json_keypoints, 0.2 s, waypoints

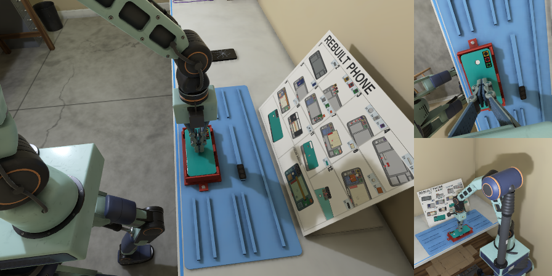R 374 144 49, 0 0 -100, 100 0 0, 0. Camera 369 -263 578, 4 63 -78, 99 -11 -3
{"arm": {"points": [374.1, 144.4, 168.6, 364.1, 144.5, 48.6, 384.1, 144.5, 48.6]}}

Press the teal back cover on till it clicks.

{"arm": {"points": [375.0, 145.4, 158.6, 365.0, 145.5, 38.6, 385.1, 145.6, 38.6]}}
